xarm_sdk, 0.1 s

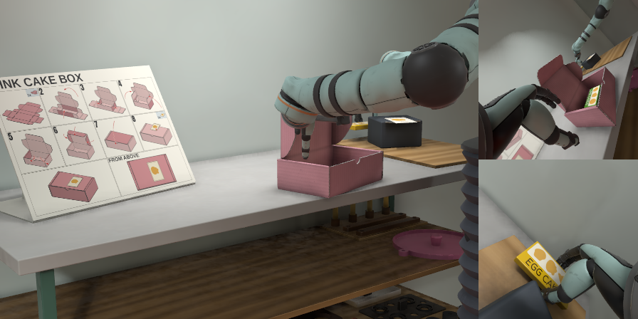R 687 -361 56, 0 0 -100, 96 -27 0, 47, tips 13 9 104, 17 69 105, 3 69 105. L 405 336 130, 29 -41 -87, -58 64 -50, 61, tips 13 -2 104, 18 -76 105, 4 -77 105. Base. Camera -455 1507 385, 65 -74 -20, -75 -66 -2
right.set_servo_cartesian([686.5, -360.6, 55.8, 179.8, -0.1, 74.3])
right.set_gripper_position(491)
right.move_thumb(13.2, 9.5, 104.4)
right.move_index(17.4, 68.7, 105.1)
right.move_middle(3.1, 68.5, 105.3)
left.set_servo_cartesian([404.7, 335.6, 130.5, -150.2, -3.1, -139.5])
left.set_gripper_position(648)
left.move_thumb(12.9, -2.3, 104.4)
left.move_index(17.8, -76.1, 105.0)
left.move_middle(3.5, -76.6, 105.1)
base.move(0.0, 0.0, 0.0)

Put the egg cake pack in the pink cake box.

right.set_servo_cartesian([686.9, -360.9, 94.2, 180.0, -0.2, 74.3])
right.set_gripper_position(333)
right.move_thumb(13.8, 24.2, 102.6)
right.move_index(17.9, 59.5, 104.2)
right.move_middle(3.3, 60.8, 104.1)
left.set_gripper_position(652)
left.move_thumb(12.7, -1.5, 104.2)
left.move_index(17.8, -76.3, 105.0)
left.move_middle(3.5, -76.6, 104.9)
